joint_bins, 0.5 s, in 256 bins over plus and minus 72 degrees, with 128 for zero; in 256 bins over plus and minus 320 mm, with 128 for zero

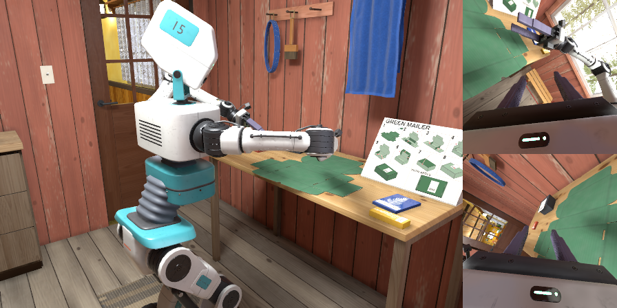R joints 94 55 -111 91 12 19 -42, 632 -130 934, 56 80 -23, 26 -43 -87, 60. L joints 121 39 -129 113 6 17 -25, 452 -39 963, 14 -88 -44, -39 -46 80, 75. Torso joints 252. Base. Camera -591 -1115 1357, 60 75 -29, 78 -63 -1

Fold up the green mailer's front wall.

149 95 94 111 88 136 126 120 137 112 103 127 92 119 106 150 128 128 128 128
